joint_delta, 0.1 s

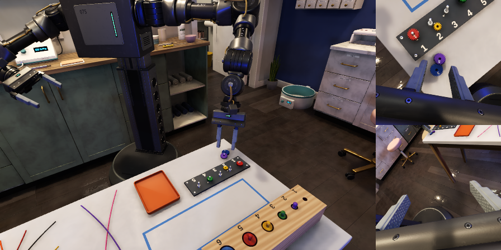R joints 60 38 -57 111 -60 13 -102, 466 -56 212, -9 84 -53, 97 -5 -25, 110. L joints 86 87 -119 97 -32 -5 -88, 432 611 38, 42 -3 -91, -9 -100 0, 41. Torso joints 709. Camera 1010 652 487, -81 -25 -53, -26 97 -6

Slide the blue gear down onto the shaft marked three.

L494496497496510502499500
